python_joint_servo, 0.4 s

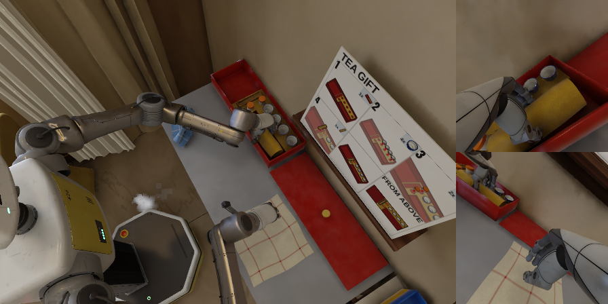R joints 45 58 -66 125 26 -75 80, 595 -205 107, 0 0 -100, 100 1 0, 20, tips 16 33 134, 25 69 136, 6 69 135, -12 69 131. L joints 56 24 -60 70 29 -63 60, 801 99 50, 0 0 -100, -100 -1 0, 40, tips 13 -17 135, 24 -73 136, 6 -74 136, -11 -72 132. Torso joints 760. Base. Camera 448 -347 1169, 14 37 -92, 88 -48 -6
right.servo_j([0.787, 1.013, -1.160, 2.175, 0.455, -1.317, 1.398])
right.gripper.move(0.020)
right.move_thumb(0.016, 0.033, 0.134)
right.move_index(0.025, 0.069, 0.136)
right.move_middle(0.006, 0.069, 0.135)
right.move_ring(-0.012, 0.069, 0.131)
left.servo_j([0.972, 0.427, -1.044, 1.216, 0.498, -1.099, 1.047])
left.gripper.move(0.040)
left.move_thumb(0.013, -0.017, 0.135)
left.move_index(0.024, -0.073, 0.136)
left.move_middle(0.006, -0.074, 0.136)
left.move_ring(-0.011, -0.072, 0.132)
torso.move(0.760)
base.move(0.000, 0.000, 0.000)

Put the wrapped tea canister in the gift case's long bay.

right.move_thumb(0.016, 0.032, 0.134)
right.move_index(0.025, 0.069, 0.135)
right.move_middle(0.007, 0.069, 0.136)
right.move_ring(-0.011, 0.068, 0.132)
left.servo_j([1.026, 0.395, -1.028, 1.124, 0.670, -1.164, 0.938])
left.gripper.move(0.025)
left.move_thumb(0.015, -0.041, 0.130)
left.move_index(0.023, -0.062, 0.133)
left.move_middle(0.006, -0.068, 0.134)
left.move_ring(-0.011, -0.067, 0.131)
